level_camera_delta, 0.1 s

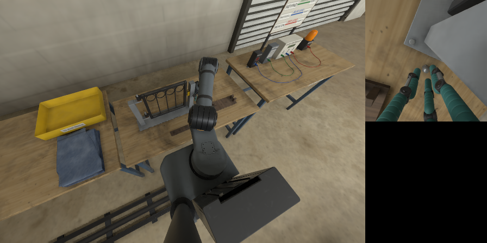R 138 882 735, -6 99 13, -100 -5 -6, 27. Base. Camera 929, 0 87 49, 100 0 0

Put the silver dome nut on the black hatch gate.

R500501500500500500500 B500500500
